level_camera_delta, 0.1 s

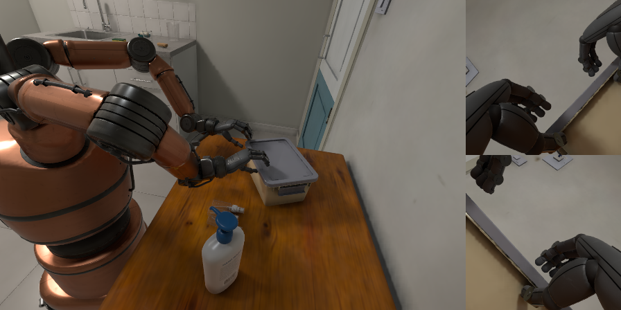R 108 429 543, 81 55 19, 54 -84 12, 31, tips 13 18 104, 18 61 105, 3 62 105, -10 63 102. L 65 421 664, 78 54 -31, -51 84 20, 34, tips 12 -16 105, 17 -62 105, 3 -63 105, -11 -63 102. Camera 537, 4 59 81, 100 -6 0

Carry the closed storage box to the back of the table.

R500500500500500500502t500497500i500501500m500500500r500500500 L512508494500500500501t500500500i500500500m500501500r500500500
